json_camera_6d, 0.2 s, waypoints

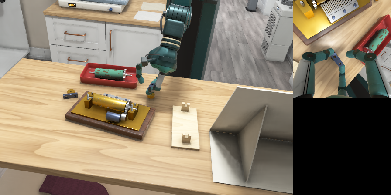R 3 -46 946, -44 65 62, -16 -74 65, 44, tips 0 -34 152, 19 11 149, -31 18 152. Base. Camera 576, 6 -80 -59
{"arm": {"position": [0.003, -0.046, 0.946], "rotation": [-0.884, -0.191, -0.427, -0.157, -0.739, 0.655], "gripper": 0.044, "thumb": [0.000, -0.034, 0.152], "index": [0.019, 0.011, 0.149], "middle": [-0.031, 0.018, 0.152]}, "base": [0.000, 0.000, 0.000]}

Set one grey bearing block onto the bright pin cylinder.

{"arm": {"position": [-0.004, -0.058, 0.912], "rotation": [-0.884, -0.191, -0.427, -0.156, -0.740, 0.654], "gripper": 0.028, "thumb": [0.000, -0.027, 0.150], "index": [0.020, 0.012, 0.150], "middle": [-0.021, 0.012, 0.149]}, "base": [0.000, 0.000, 0.000]}
